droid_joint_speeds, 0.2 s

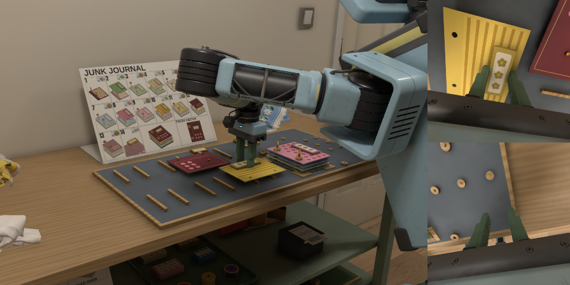R joints 127 47 -105 132 88 -80 -95, 377 -180 60, 0 0 -100, -1 -100 0, 31. L joints 133 49 -114 118 -89 74 -23, 448 228 45, 0 0 -100, 100 0 0, 33. Torso joints 368. Base. Camera -486 1040 514, 76 -57 -32, -59 -81 3

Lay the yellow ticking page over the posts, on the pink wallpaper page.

[0.00, 0.00, 0.00, 0.00, 0.00, 0.00, 0.00, 0.72, 0.20, 0.04, 0.18, 0.04, 0.26, 0.24, -0.10, 0.74, 0.000, 0.000, 0.000, 0.00]
